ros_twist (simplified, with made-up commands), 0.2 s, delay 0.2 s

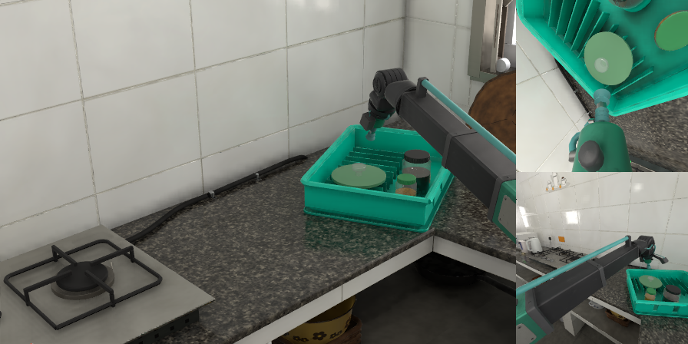R 422 -813 1085, 20 -43 -88, -52 72 -47, 40. Camera 550 1022 1793, 8 -91 -40, -100 -7 -3

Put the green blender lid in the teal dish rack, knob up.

twist: {linear: {x: 0.002, y: 0.004, z: -0.002}, angular: {x: -0.02, y: -0.01, z: 0.00}}
gripper: {position: 0.040}
